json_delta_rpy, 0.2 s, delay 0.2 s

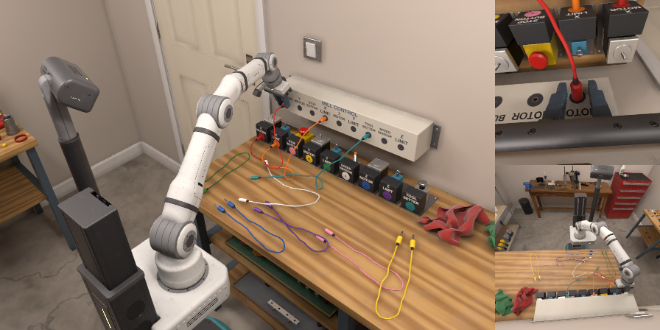R 797 200 196, 37 -2 -93, 3 100 0, 28. Base. Camera -434 -910 1110, 54 60 -59, 69 -71 -9

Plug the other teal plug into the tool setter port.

{"arm": {"position": {"x": -7.9, "y": 0.1, "z": 8.6}, "grip": 0.27}}
